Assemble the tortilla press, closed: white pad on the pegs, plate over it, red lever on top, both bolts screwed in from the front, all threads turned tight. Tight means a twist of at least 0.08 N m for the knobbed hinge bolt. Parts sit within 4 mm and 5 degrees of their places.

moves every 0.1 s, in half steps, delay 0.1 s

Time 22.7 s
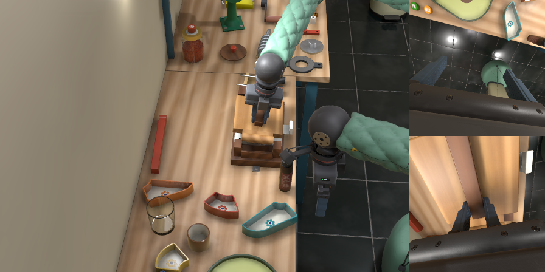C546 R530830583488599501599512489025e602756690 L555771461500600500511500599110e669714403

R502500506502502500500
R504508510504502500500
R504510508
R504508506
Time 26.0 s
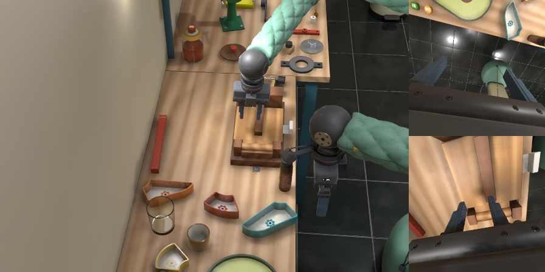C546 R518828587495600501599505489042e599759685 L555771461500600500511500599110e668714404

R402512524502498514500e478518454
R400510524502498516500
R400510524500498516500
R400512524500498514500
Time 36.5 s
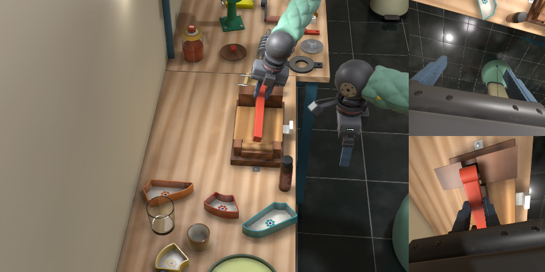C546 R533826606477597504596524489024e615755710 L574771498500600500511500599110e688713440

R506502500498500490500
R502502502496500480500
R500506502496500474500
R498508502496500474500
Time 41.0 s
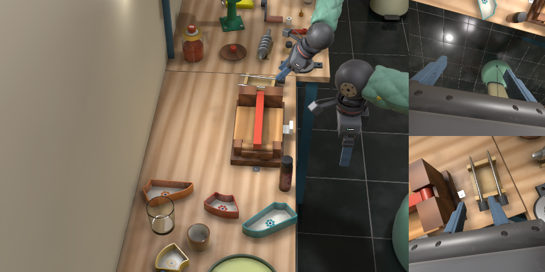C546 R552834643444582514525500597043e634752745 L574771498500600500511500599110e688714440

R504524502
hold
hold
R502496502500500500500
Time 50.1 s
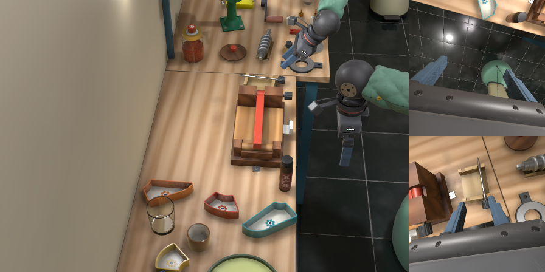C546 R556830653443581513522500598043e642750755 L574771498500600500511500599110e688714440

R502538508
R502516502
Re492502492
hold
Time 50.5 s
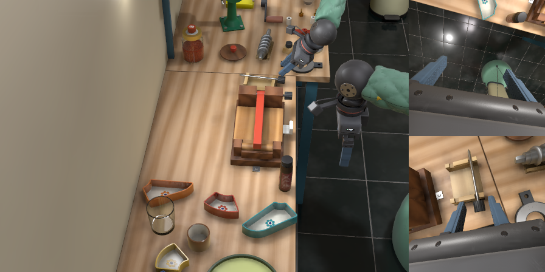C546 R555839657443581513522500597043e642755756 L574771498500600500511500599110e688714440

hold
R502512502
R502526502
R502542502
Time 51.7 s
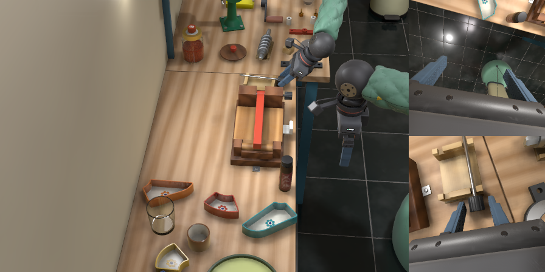C546 R555852656443581513522500597043e639762755 L574771498500600500511500599110e688714440

hold
hold
hold
hold
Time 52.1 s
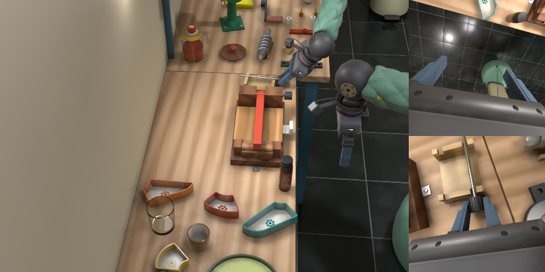C546 R555852657443581514522500597025e639762755 L574771498500600500511500599110e688714440

hold
R502482502500500500490
R502464500
R504436498e504466494
R504414494e508456496
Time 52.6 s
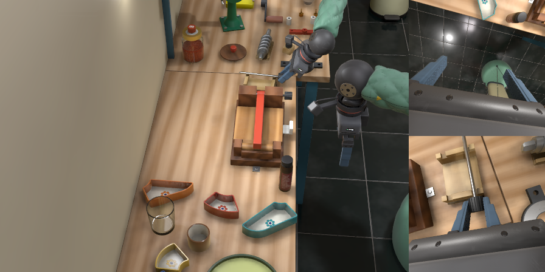C546 R555845656443581514522500597025e640757756 L574771498500600500511500599110e688714440

R512406476e502454486
R520410456500498500500e492454472
R526422432
R532440416500498500500
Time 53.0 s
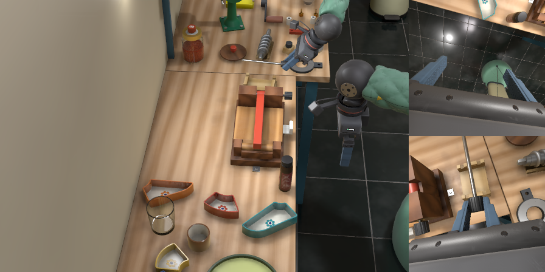C546 R558828649443581513522500598025e641749753 L574771498500600500511500599110e688714440

R536456406500496500500
R538466404
R540476402500496500500e456480420
R542484398e456480416
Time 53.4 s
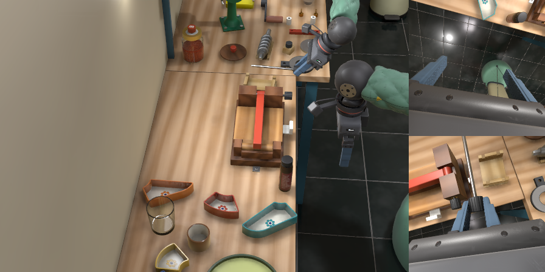C546 R566819625443581512519499598025e632740736 L574771498500600500511500599110e688714440

R540490400498496500500e456490412
R540496398498496500500
R540498400500496500500
R540500398500496502500
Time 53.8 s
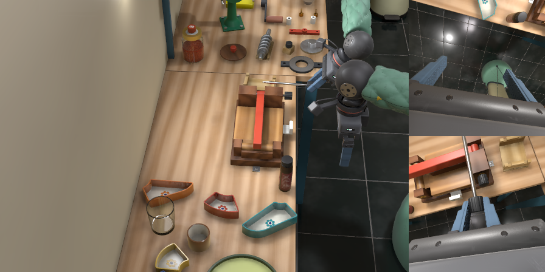C546 R575818602442581510516499599025e623737717 L574771498500600500511500599110e688713440

R538506402498496502500
R540516400498496500500
R538532406500496500500
R536548410e468530396
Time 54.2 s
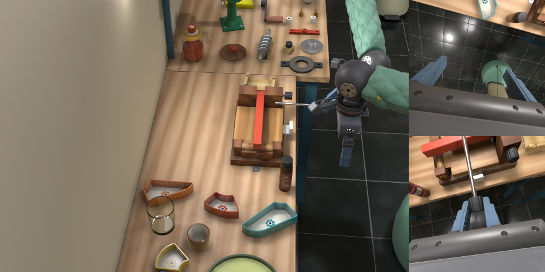C546 R582823581442581508514500599025e616739696 L574771498500600500511500599110e688713440

R534558416498496500500e472538402
R532564422
R522566436
R512564450500498502500
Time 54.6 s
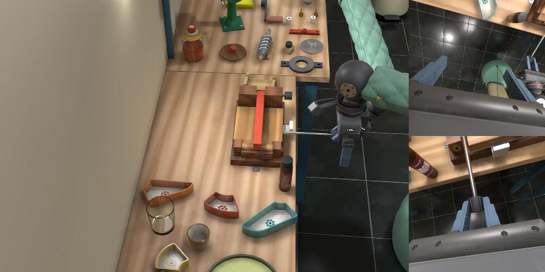C546 R588837563442581507512500599025e610747677 L574771498500600500511500599110e688713440

R498550472
R490530492
R492512504
hold
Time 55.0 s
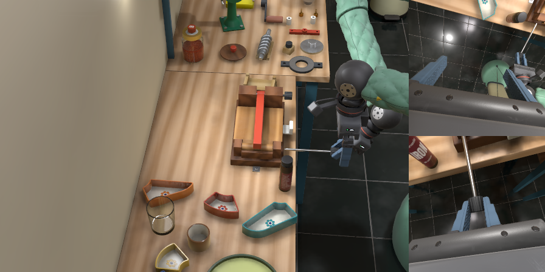C546 R587846560441581507511500599025e609753672 L574771498500600500511500599110e688713440

hold
hold
hold
hold
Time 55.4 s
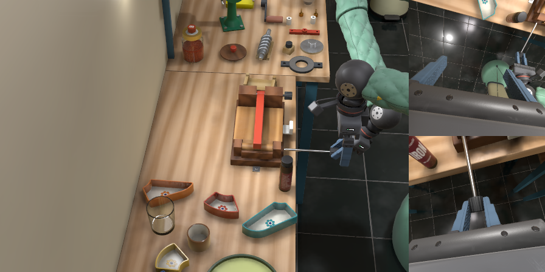C546 R587845560441581507511500599025e609753672 L574771498500600500511500599110e688713440

R496496502
R490496504
R484496504
R478496504
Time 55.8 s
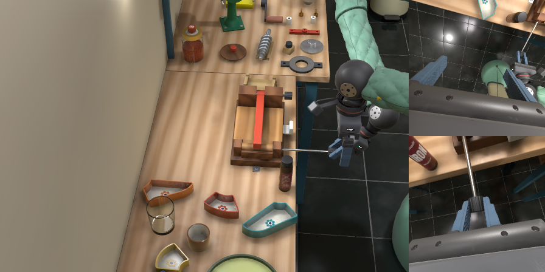C546 R584845560441581507511500599025e609753673 L574771498500600500511500599110e688713440

R468496504
R460496506
R446496508
R434496508
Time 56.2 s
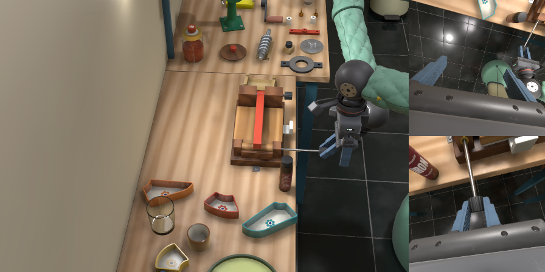C546 R577845561442581507511500599025e608753674 L574771498500600500511500599110e688713440

R430496510
R428496510
R432496510
R438496508
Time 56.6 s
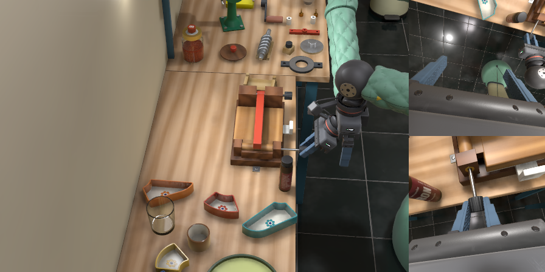C546 R561845563442581507511500599025e608755676 L574771498500600500511500599110e688713440

R450496508
R466496506
R478496504
R488496502
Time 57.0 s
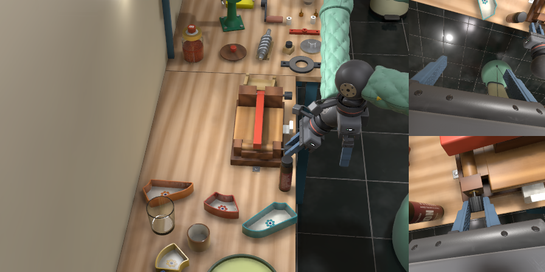C546 R550845564441581507511500599025e608757677 L574771498500600500511500599110e688713440

R496496502
R494498504500500500518
hold
hold
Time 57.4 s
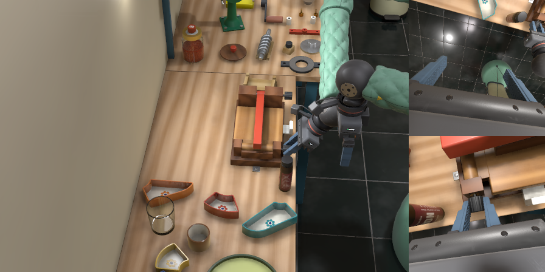C546 R550845564442581507511500599032e608757677 L574771498500600500511500599110e688713440

R496498502
hold
hold
hold
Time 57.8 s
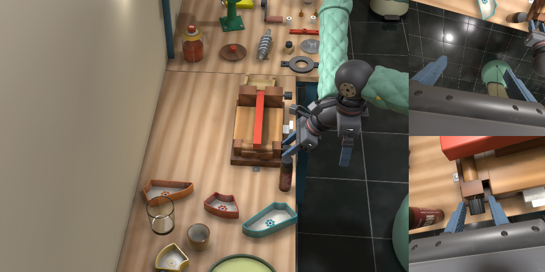C546 R549845564442581507512500599043e608757677 L574771498500600500511500599110e688713440

hold
R510486500 L500504510502498504460
R520474502 L498514518506496508460
R538458508506498504500 L496528530510494516460
R554448518512494506500 L494540540512492524460
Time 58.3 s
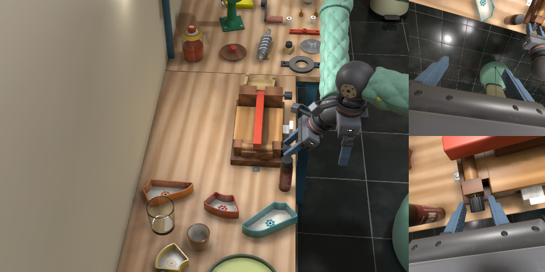C546 R552842564441581507511499599043e609753677 L573774500496600503509497600081e688716438

R562450530520490508500 L490548548514492528471
R562458542526488512500 L488554554518490530500
R560466548530486514500 L486558556518488532500
R554470548530486516500 L486558554518488532500
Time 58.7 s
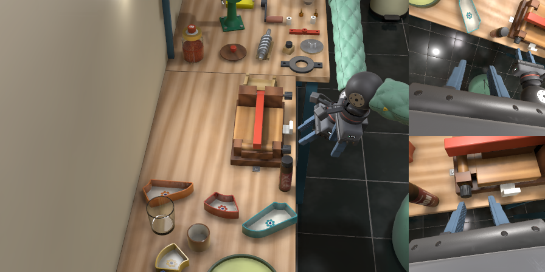C546 R565832571434574515504484599043e613740679 L571786511475596513504487599042e690725432

R548474548530486516500 L486558556516490532500
R542482548530486516500 L486556556516490532500
R534488550528486516500 L488554554516490532500
R528490550528486518500 L488556552516488534500
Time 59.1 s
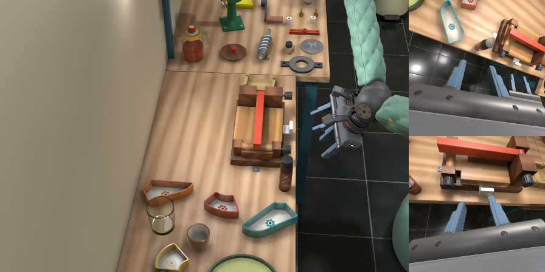C546 R574828581424561522496463593043e617729678 L567798522452585521500476597042e689731430

R518490548528488518500 L488552550514488534500e466528498
R512492546526488518500 L490552550512490532500e456544496
R506492546524488520500 L490550548510490532500e450556494
R500492544522488520500 L490548546510490530500e444554500
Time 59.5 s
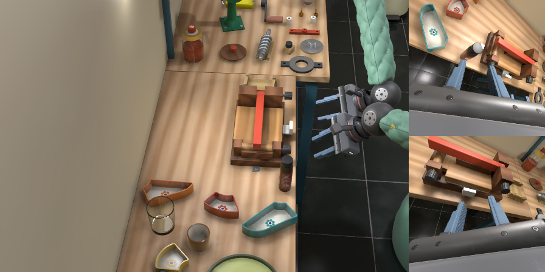C546 R578827591414546524494444583043e621721675 L564810533432569524499466594042e682739429

R494494544522488518500 L490546546510492530500e440546506
R490498544520488518500 L490542544510492530500e434536516
R486502546520488520500 L492542542508490532500e426534522
R478510548522488522500 L492544544508490532500e414530534
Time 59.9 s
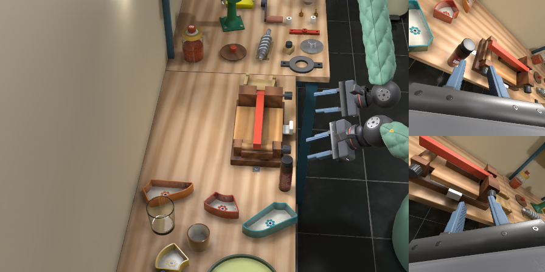C546 R576827601407529522495431572043e623717673 L562821542417550523501459591042e668747432

R472516546522488522500 L490546546508490532500e404524544
R466520548520488522500 L490546548508490534500e390514562
R460524548518488522500 L492546548506490536500e378510582
R450522544516490520500 L494546550506490536500e368510602
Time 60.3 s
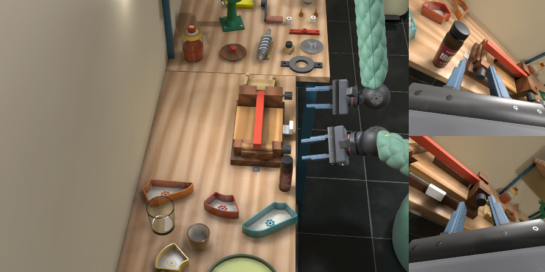C546 R568831611402510516502420560043e622719669 L560832552406527518504455589042e645749445

R446516534512492514500e482532498 L492546548506490534500e370518612
R456506518506496508500e484528512 L480538540504492530500e392528600
R470500508e488522514 L468528534504492522500e410518598
R486494502e492512506 L466512520502494514500e438500576
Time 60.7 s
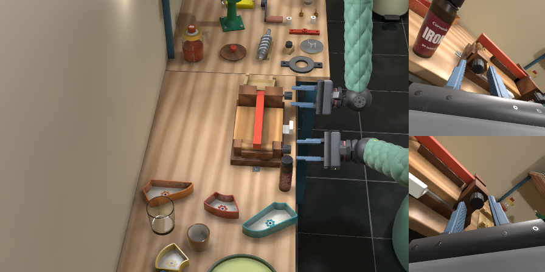C546 R557835617401500511506416554043e620723670 L556842561401504513509453588042e623752467

R498494502500500500500e494510502 L470500512500498506500e468496544
L482496502e488500516
hold
hold
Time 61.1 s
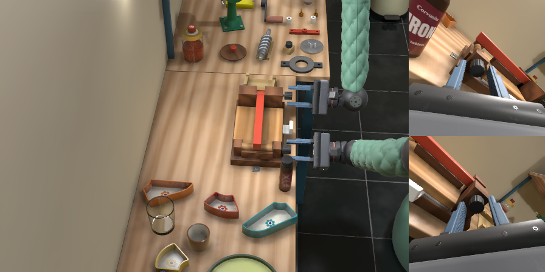C546 R556834617401500511506416554043e620723670 L550843564401500511510452587042e619751472

hold
hold
hold
L504494502
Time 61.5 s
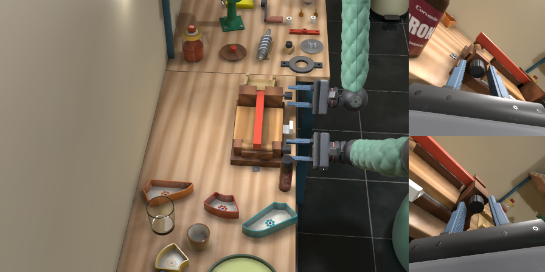C546 R556834617401500512506416554043e620723670 L550843564401500511510452587042e619751473

L504494504
hold
hold
R502498502538500496500e496510498
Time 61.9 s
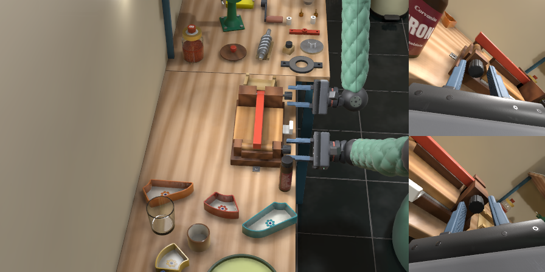C546 R556834617401500512506416554043e620723670 L550843564401500511510452587042e619751473

R502498502574500492500e496510498 L504498500
R504496500586500490500e496508498
R504496500586500492500e494510498
R502498502586500492500e492514500
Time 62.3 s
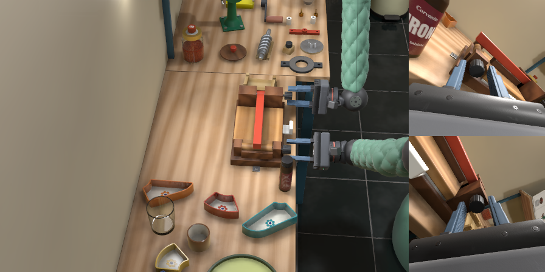C546 R556834617401500512500400505043e620723670 L550843564401500511510452587042e619751472

R502498502588500490491e494512500 L502498502500500500493
R502496502588500490500e496508498
R504496502584500492480e494510498 L502498500500500500486
R504496502560500494500e494512500
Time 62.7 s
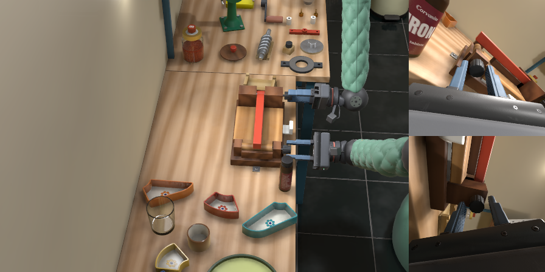C546 R556834617401500512493418443028e620723670 L550843564401500511510452587026e619751472

R502496502522500498500e492516510 L502496500492500502500
R502498502468500504500 L502496500456500504500e490490520
R502498502424500508496e482538546 L502498502418500508497
R502498504404500510500e492520514 L502496502404500510500e478460556
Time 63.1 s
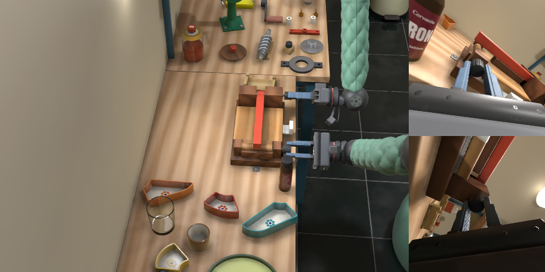C546 R557834617401500512493422437026e619726676 L550843564401500511510465593026e618749474

R502498502400500512500e496510498 L502496500402500510497e486484530
R502496500402500510500e496510498 L502496498402500510500e492498514
R502496500402500510500e496508498 L502496498402500510500e492498514
R502496500404500512500e496510496 L502496500402500510500e494502510
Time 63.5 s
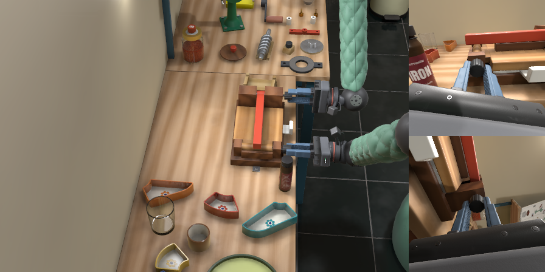C546 R556834617401500511500400505026e618727678 L550843564401500511510537592026e616743482

R502496502404500510500e496510498 L502496500402500510500e496508502
R502496502400500510500e496508498 L502496500400500510500e496508502
R502496502402500512500e494510498 L502496500404500510500e494502508
R502496502404500510500e494510498 L502496500404500510500e496504508
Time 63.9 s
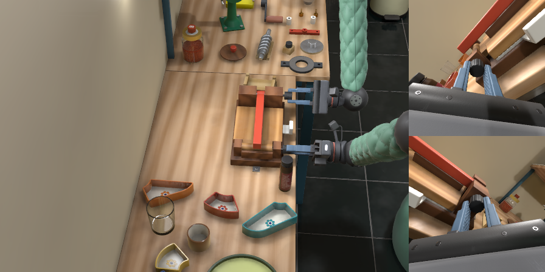C546 R556835617401500511508436576026e618727678 L550843564401500512504594535026e616742483

R502496502402500510500e496510498 L502496500402500510500e496510500
R502496502400500512500e496510498 L502496500400500510500e494508504
R502494502402500512500e496510498 L502496500402500510500e496510500
R502494502402500510500e496508498 L502496500402500510500e496512498
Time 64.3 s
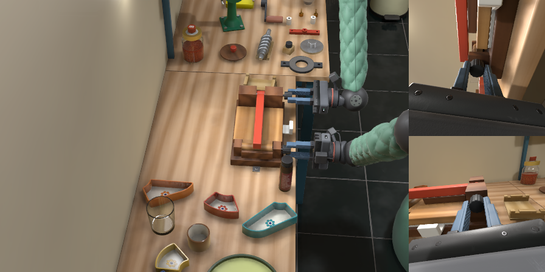C546 R556835617401500511511505599026e618727678 L550843564401500512496593463026e616742483

R502494502402500510500e496510498 L502496500402500510500e494506504
R502496502402500512500e496510498 L502496500402500510500e496512498
R502496504404502510500e496510498 L502496500404500510500e496514498
R502496502400502510500e496510498 L502496500400500512500e494506506
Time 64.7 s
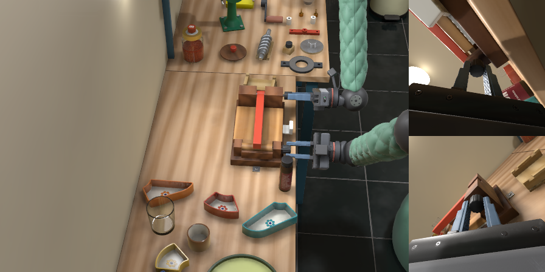C546 R556835617401500511508564576026e618727677 L550843564401500512490552415026e616742482

R502496504402502512500e496510498 L500496500402500512500e490502514
R502496504402500510500e496510498 L500496500402498510500e496510500
R502496504402502510500e496510498 L500496500402498510500e496512498
R502496504402502510500e494510498 L500496500402500512500e494508504
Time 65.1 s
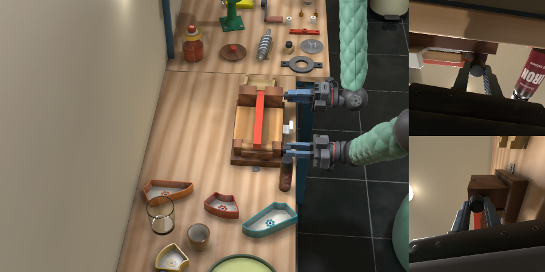C546 R556834617401500511501600503026e618727677 L550844564401500511489471405026e616742482

R502496504404500510500e494510498 L500496500402500512500e496510502
R502496504402502510500e496510498 L500496500402500510500e496510502
R502496504400502510500e496510498 L500496500402500510500e494504508
R502498504402500510500e496510498 L500496500402500512500e494504508
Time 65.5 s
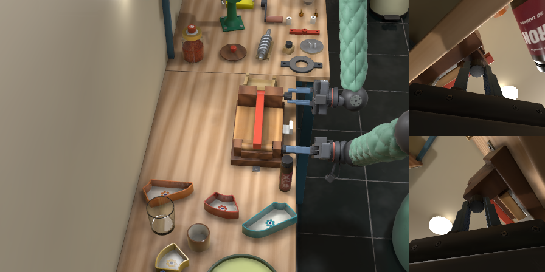C546 R556834617401500511494582443026e618727677 L550843564401500512493419442026e616742482

R500498504402500510500e496510498 L500496500400500512500e496510502
R500498504404500510500e496510498 L500496500404500510500e494506504
R500498502398500510500e494510498 L500496500400500512500e486484536
R500498502398500510510e496510500 L500496500400500512508e484482542
